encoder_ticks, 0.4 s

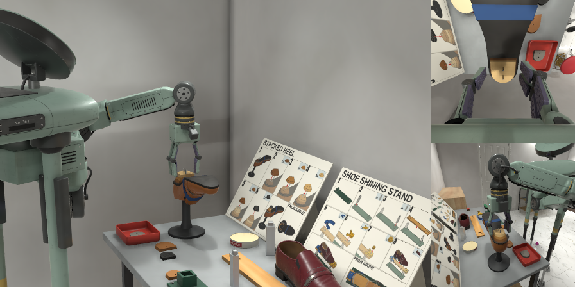R joints -52 109 72 97 68 105 64, 700 -1 210, 0 0 -100, -90 43 0, 66. Torso joints 603. Camera -824 -1414 731, 75 63 -21, 64 -76 0
1453,3293,2864,3154,2817,3241,2779,66,603

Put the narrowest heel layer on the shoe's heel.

1459,3326,2829,3141,2779,3269,2762,62,603
